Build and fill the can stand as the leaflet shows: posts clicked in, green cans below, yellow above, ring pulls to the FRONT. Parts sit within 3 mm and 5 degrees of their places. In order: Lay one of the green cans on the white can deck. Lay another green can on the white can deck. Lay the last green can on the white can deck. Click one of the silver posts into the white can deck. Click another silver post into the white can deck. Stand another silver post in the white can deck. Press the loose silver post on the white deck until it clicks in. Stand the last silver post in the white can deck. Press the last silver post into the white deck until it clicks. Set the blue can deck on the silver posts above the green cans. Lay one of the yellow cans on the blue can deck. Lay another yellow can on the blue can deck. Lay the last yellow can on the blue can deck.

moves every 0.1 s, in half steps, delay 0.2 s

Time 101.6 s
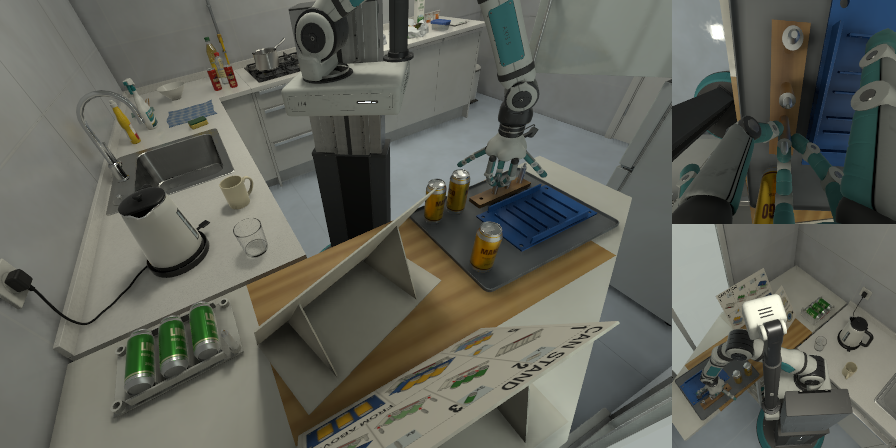C542 R602638437500600500457500410013t500486647i612464630m509512647r491512647l387463629e554487456

Rt500530474i495502505m483477478r517477478l506502505
Rt500533472i494502505m482475476r519475476l506502505
Ri494502505m482476477l506502505
Rt500531474i494502505l506502505
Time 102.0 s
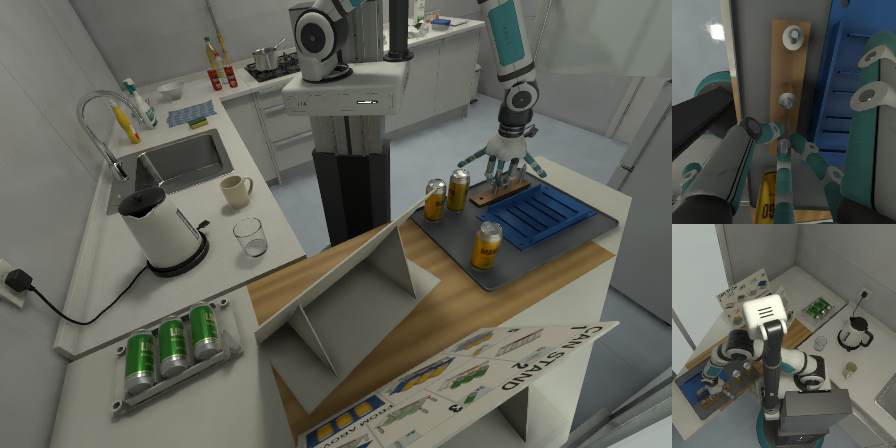C542 R602638437500600500457500410009t500488645i609465633m508510646r493511646l393465634e554487456

Ri494502505r517475476l506502505
Ri494502505l506502504
R498494501i496501503l505502504
R498478501
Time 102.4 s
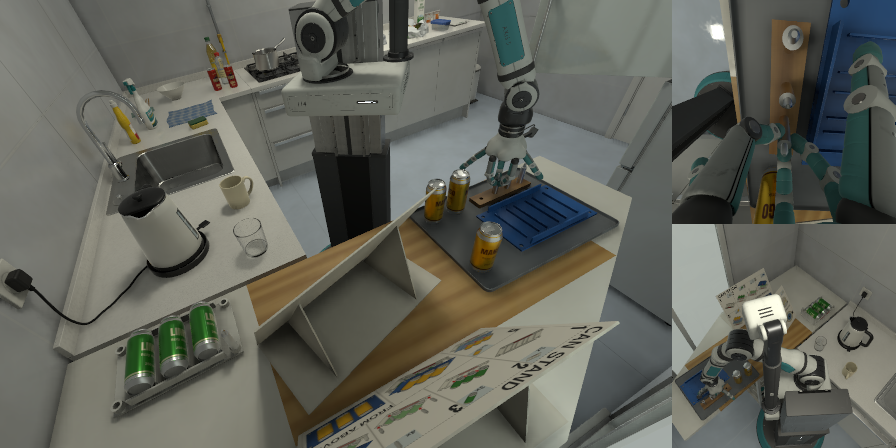C542 R602638437500600500457500410009t500488645i603467638m508510646r493511646l398467638e554487456

R497456499l504501502
R495436499l500500499
R489422497
R477408493
